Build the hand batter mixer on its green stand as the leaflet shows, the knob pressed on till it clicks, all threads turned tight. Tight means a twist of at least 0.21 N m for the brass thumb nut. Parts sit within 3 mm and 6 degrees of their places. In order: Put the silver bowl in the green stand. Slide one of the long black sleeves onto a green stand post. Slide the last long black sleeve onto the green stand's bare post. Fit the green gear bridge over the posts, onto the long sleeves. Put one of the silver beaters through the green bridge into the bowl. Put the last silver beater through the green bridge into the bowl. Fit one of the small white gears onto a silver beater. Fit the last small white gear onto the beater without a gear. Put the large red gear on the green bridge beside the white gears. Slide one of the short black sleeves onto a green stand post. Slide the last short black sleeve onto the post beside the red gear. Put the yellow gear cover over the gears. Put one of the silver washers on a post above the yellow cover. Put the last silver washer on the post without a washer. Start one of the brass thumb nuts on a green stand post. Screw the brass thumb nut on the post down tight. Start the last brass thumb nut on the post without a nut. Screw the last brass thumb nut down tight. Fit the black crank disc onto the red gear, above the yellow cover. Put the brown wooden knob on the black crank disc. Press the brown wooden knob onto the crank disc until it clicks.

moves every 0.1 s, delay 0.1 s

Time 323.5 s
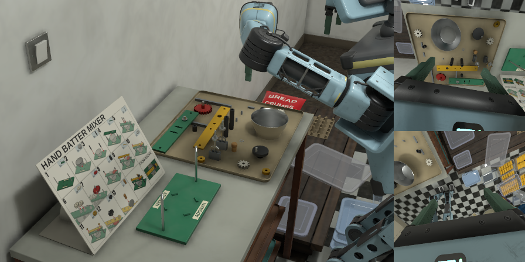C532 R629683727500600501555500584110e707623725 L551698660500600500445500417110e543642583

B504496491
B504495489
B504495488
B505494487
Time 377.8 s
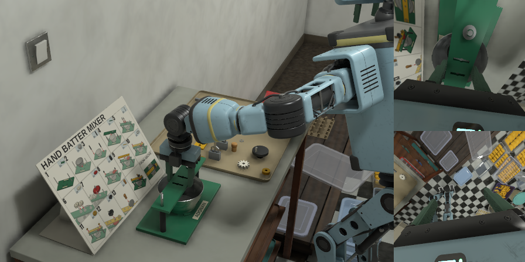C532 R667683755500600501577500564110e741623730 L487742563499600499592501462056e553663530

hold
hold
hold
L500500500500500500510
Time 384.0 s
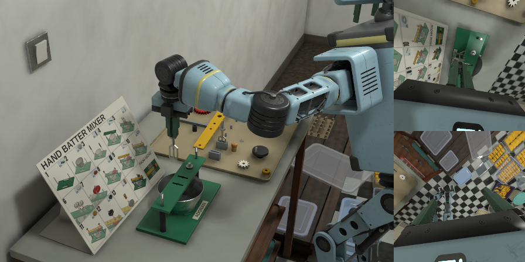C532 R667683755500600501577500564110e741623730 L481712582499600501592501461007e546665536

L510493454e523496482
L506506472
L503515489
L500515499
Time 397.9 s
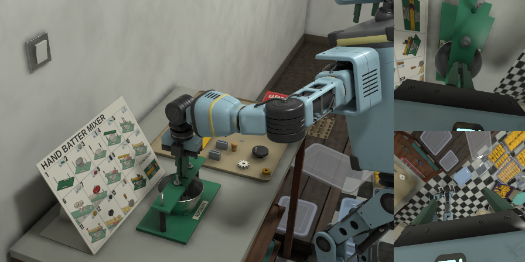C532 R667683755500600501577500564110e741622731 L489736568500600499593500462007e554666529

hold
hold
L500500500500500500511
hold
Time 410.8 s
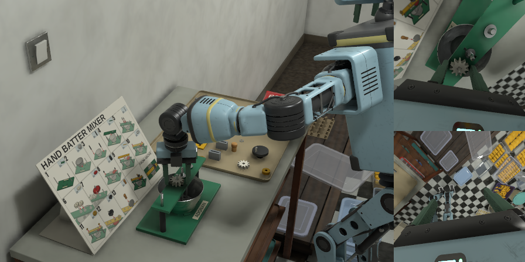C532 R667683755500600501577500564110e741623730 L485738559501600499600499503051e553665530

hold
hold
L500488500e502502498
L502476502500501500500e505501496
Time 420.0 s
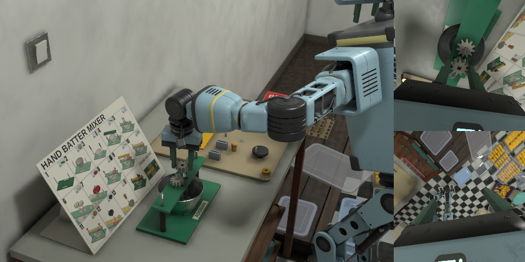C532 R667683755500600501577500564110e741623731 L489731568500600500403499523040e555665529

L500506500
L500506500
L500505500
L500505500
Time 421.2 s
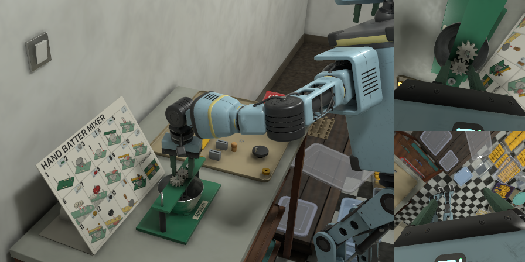C532 R667683755500600501577500564110e741623730 L489738568500600501403499523040e554665530

hold
L500501500500500500511
hold
hold
hold
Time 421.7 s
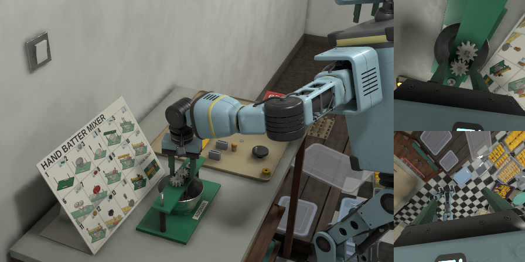C532 R667683755500600501577500564110e741623731 L489738568500600500403500523051e554665530

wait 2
L500488500e502502498
L500473502e502502498
L501459508
L502455518499500500474
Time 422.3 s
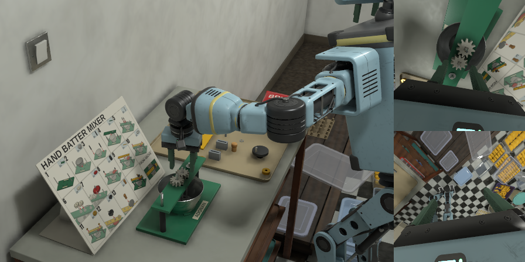C532 R667683755500600501577500564110e741622730 L489731569500600501403499523051e554665529

L504470537
L506493555
L506508563
L507512563
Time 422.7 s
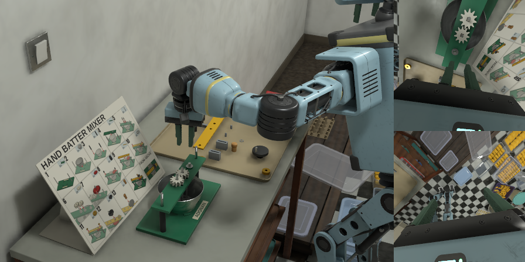C532 R667683755500600501577500564110e741622730 L491721587499600500403499523025e549666533

L507513563
L507513563
L507514563
L507514562500500499500
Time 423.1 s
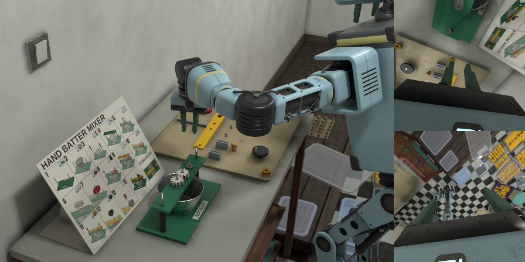C532 R667683755500600501577499564110e741622730 L494727614499600500403499523025e537671546

L507513562e476513545
L507513562e479512548
L506512562
L507514563
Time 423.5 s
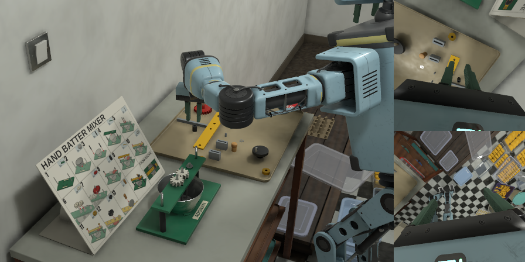C532 R667683755500600501577499564110e741623730 L498733641500600500403500523025e527677566

L507513563
L507513562
L507513562
L507513562
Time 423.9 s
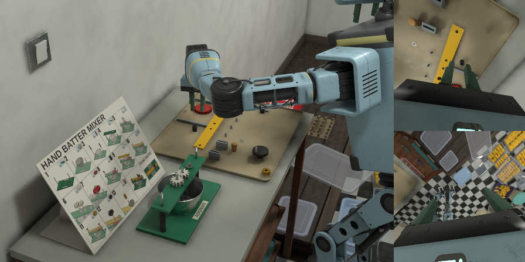C532 R667683755500600501577499564110e741622730 L500738665501600500403501523025e522684591

L507513562
L507513562
L507513561
L506512557
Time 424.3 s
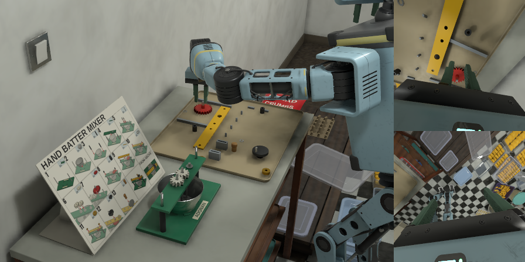C532 R667683755500600501577499564110e741622730 L505744695501600500403501523025e526687618

L505513545
L503514531
L500512516500500501500
L499509506
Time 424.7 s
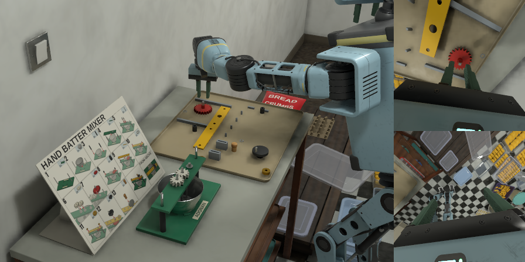C532 R667683755500600501577500564110e741622730 L507750712501600499403501523025e536688641

L499505501
hold
hold
hold
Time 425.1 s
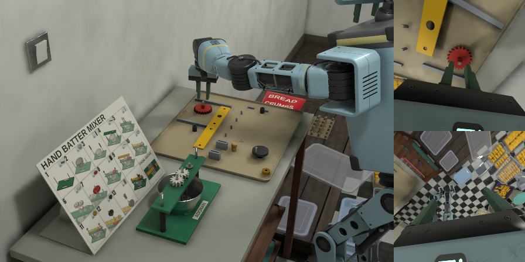C532 R667683755500600501577500564110e741623730 L507752713500600499403500523025e538689643

hold
L500510500501500500500
L499520501
L499520501
L500513501
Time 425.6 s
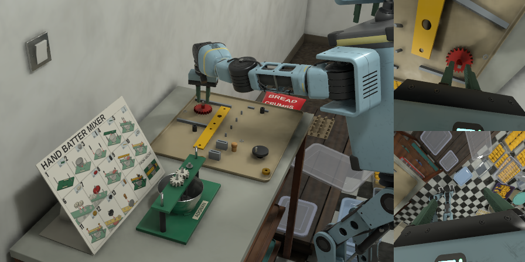C532 R667683755500600501577500564110e741623731 L506757713500600500403500523025e539691644

hold
L500502500
hold
L500500500500500500475
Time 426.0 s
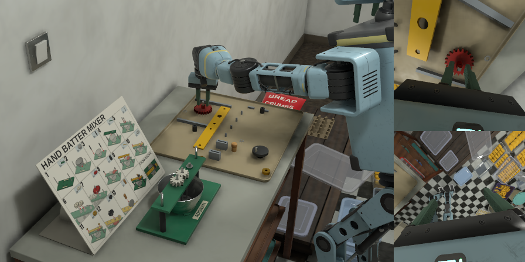C532 R667683755500600501577500564110e741623730 L507759713500600500403500523025e540692645

L500500500
hold
hold
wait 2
L500489498500501500500
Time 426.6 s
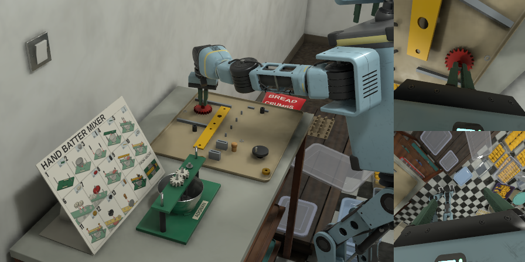C532 R667683755500600501577500564110e741623731 L507759713500600500403500523008e541692645

L499477495500503500500
L498471482501513500500
L498474468500523500500
L496480458500529500500
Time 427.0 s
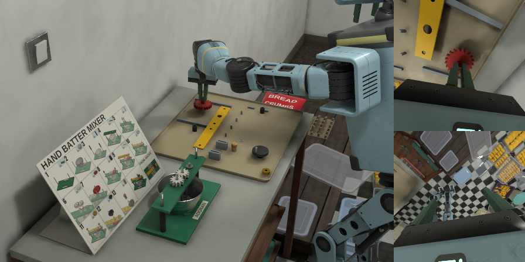C532 R667683755500600501577500564110e741623730 L506752710500600501405500532008e535689638

L496484456500531499500
L496487454500532499500e482491451
L497487455500533500500
L497487455500532500500
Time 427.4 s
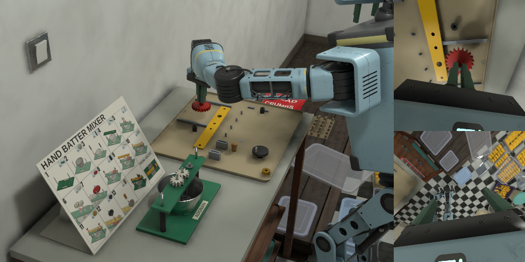C532 R667683755500600501577500564110e741623730 L504744691500600501428499570008e525686616

L496487455500532500500
L496487455500532500500
L496487455499532500500
L496487455499532500500
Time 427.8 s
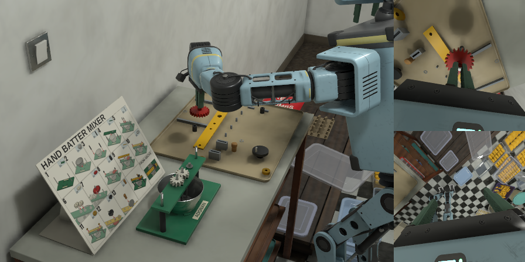C532 R667683755500600501577500564110e741623731 L503738672500600501469499595008e522683596

L496487455500532500500
L497487455500532500500
L496487455500532500500
L496487456500532499500
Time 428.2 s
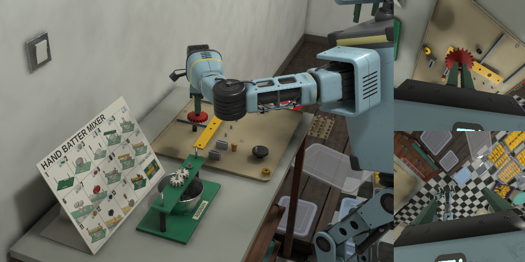C532 R667683755500600501577500564110e741623731 L501733655499600501510499599008e523679578

L496487456500532499500
L497487455500533500500
L496487455500533501500
L496487456500532500500
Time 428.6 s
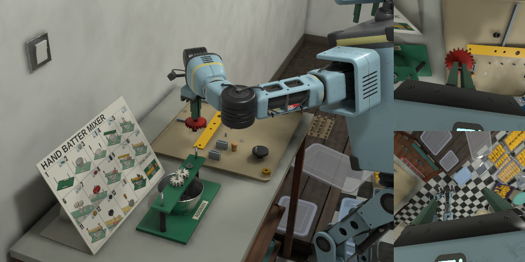C532 R667683755500600501577500564110e741623731 L499727633500600501560499580008e528675561

L496487456500532500500
L496487455500532500500
L496487455500532500500
L497487456500532500500
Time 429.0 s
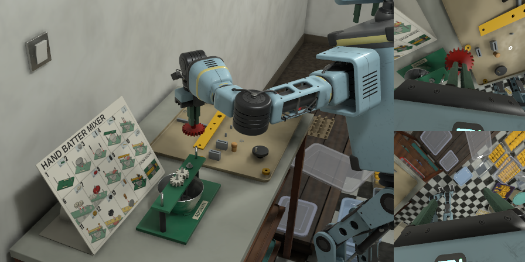C532 R667683755500600501577500564110e741623730 L497721614500600501590499543008e537671547

L497487456500533500500e521497475
L496487455500533500500e521498478
L496488456500532500500
L497492459500529500500
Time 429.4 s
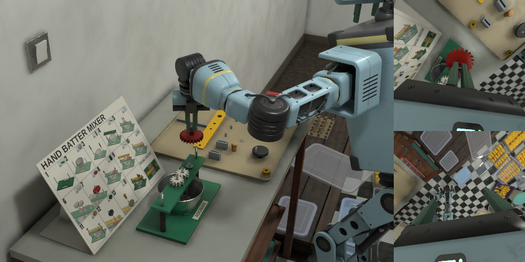C532 R667683755500600501577500564110e741623730 L495716595500600501600500496008e546669536

L497497467500524501500
L498507480500515501500
L499515492
L499514499
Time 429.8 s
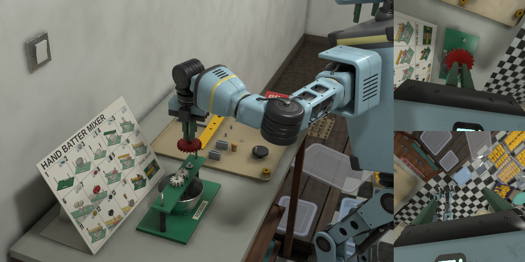C532 R667683755500600501577500564110e741622731 L494714581500600501593500464008e552667530

L500509501
L500504501500500500500
hold
hold
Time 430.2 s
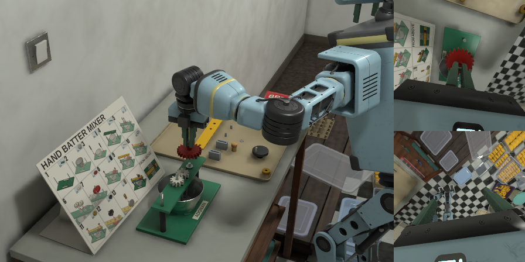C532 R667683755500600501577500564110e741622731 L494719580500600501593500462008e553667530

hold
hold
L501509500499500500500
L501518499498500501500
L501520499
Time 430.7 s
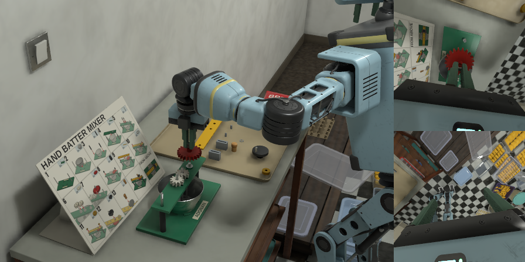C532 R667683755500600501577500564110e741622730 L494722580500600500592500462008e553667530

L500516499
L500509500
hold
hold
